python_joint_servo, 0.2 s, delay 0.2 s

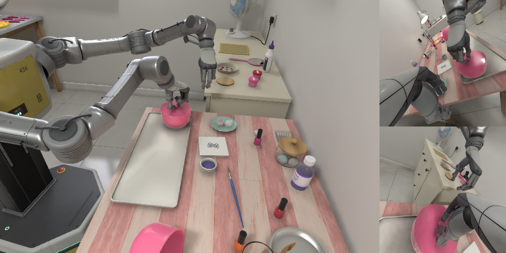R joints 82 14 -56 84 65 -71 23, 652 205 87, 0 0 -100, 51 86 0, 2, tips 18 38 123, 18 65 124, 7 47 80, -11 43 71. L joints 69 60 -36 70 103 -87 -41, 734 369 132, -1 0 -100, -41 91 0, 39, tips 14 -23 134, 26 -78 135, 7 -78 135, -11 -43 72. Torso joints 489. Base. Camera 890 -590 608, -17 78 -60, 97 24 3
right.servo_j([1.430, 0.241, -0.981, 1.469, 1.135, -1.247, 0.402])
right.gripper.move(0.002)
right.move_thumb(0.018, 0.038, 0.123)
right.move_index(0.018, 0.065, 0.124)
right.move_middle(0.007, 0.047, 0.080)
right.move_ring(-0.011, 0.043, 0.071)
left.servo_j([1.207, 1.049, -0.629, 1.223, 1.794, -1.521, -0.712])
left.gripper.move(0.039)
left.move_thumb(0.014, -0.023, 0.134)
left.move_index(0.026, -0.078, 0.135)
left.move_middle(0.007, -0.078, 0.135)
left.move_ring(-0.011, -0.043, 0.072)
torso.move(0.489)
base.move(0.000, 0.000, 0.000)

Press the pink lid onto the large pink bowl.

right.gripper.move(0.000)
right.move_thumb(0.018, 0.047, 0.119)
right.move_index(0.020, 0.053, 0.120)
right.move_middle(0.007, 0.047, 0.075)
right.move_ring(-0.011, 0.043, 0.066)
